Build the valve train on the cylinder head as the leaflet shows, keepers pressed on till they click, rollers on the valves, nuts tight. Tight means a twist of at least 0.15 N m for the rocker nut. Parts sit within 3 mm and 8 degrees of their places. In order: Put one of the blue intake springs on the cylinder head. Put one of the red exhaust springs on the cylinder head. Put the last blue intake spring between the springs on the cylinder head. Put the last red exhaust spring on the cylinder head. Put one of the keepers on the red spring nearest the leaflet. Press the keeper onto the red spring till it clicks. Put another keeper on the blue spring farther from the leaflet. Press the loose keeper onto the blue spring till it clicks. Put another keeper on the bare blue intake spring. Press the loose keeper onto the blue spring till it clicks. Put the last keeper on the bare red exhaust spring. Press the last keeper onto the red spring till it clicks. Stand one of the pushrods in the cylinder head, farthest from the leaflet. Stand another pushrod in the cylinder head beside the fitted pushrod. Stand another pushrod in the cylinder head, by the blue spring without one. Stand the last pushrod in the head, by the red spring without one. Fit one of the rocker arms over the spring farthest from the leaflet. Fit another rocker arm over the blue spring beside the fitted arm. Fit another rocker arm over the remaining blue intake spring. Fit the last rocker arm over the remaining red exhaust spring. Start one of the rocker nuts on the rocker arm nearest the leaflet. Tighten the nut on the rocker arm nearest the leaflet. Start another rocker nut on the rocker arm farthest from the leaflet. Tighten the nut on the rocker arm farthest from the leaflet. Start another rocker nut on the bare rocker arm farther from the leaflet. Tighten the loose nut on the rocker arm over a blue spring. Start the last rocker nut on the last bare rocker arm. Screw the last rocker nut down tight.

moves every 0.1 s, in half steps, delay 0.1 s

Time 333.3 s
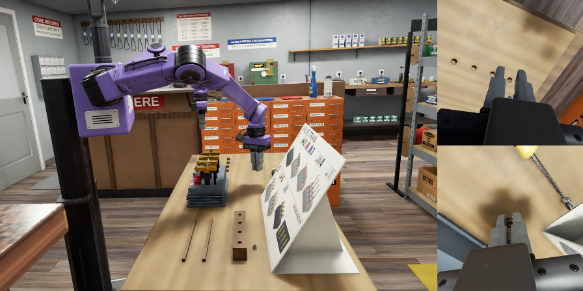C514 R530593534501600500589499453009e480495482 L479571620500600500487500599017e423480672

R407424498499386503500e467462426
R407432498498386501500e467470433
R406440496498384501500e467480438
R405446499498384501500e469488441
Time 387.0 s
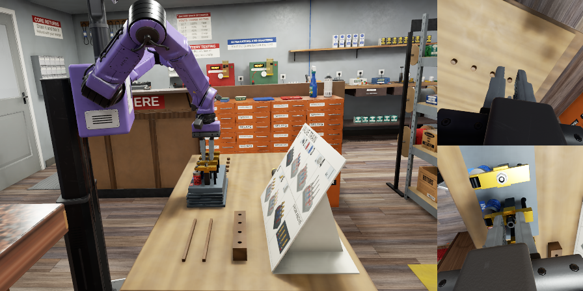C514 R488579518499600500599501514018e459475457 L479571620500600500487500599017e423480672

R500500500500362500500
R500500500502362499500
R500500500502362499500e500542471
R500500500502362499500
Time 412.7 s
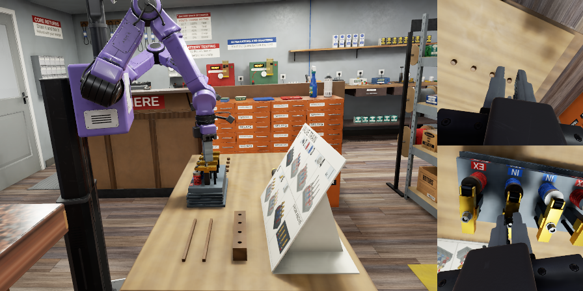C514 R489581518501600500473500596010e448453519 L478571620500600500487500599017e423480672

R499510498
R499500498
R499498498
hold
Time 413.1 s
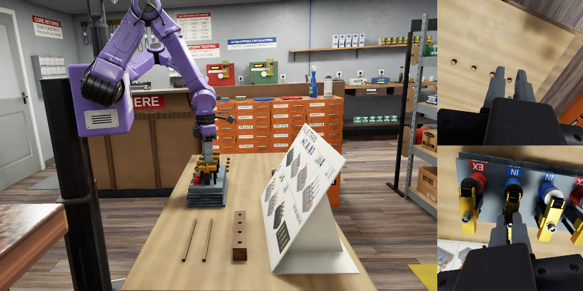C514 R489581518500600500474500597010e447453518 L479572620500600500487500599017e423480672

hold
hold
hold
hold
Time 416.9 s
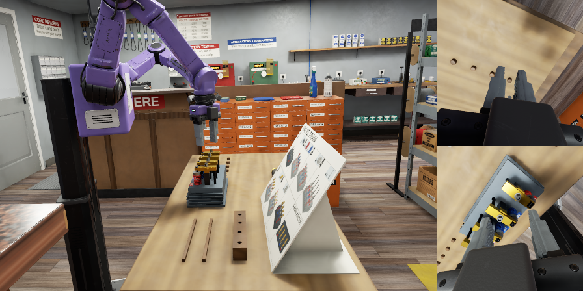C514 R491562503500600500429500430060e438447478 L479572620500600500487500599017e423480672

R553486375e494524431
R543488393e496520447
R533490420497500499500e499516462
R519494453
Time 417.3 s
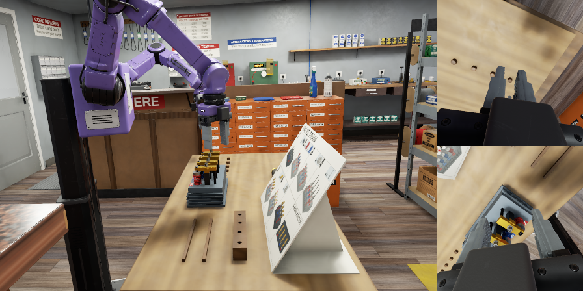C514 R499560485500600501429501430060e437451467 L479571620500600500487500599017e423480672

hold
hold
hold
hold
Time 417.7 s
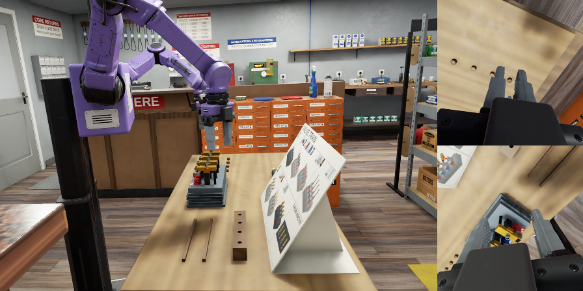C514 R500560482500600500429500430060e437451466 L479572620500600500487500599017e423480672

hold
hold
hold
hold
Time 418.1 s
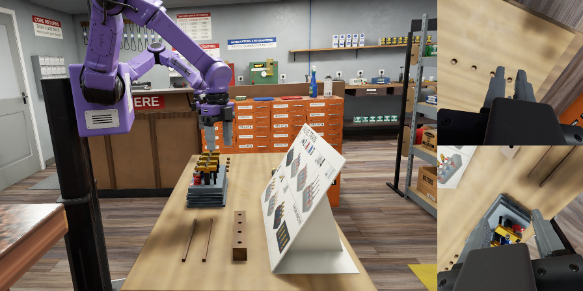C514 R500560482500600500429500430060e437451466 L479571620500600500487500599017e423480672

hold
hold
hold
hold
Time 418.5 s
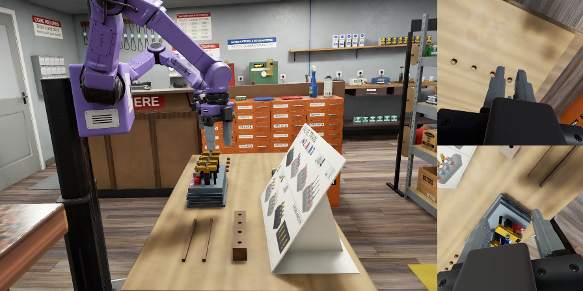C514 R500560482500600500429500430060e437451466 L479571620500600500487500599017e423480672

done
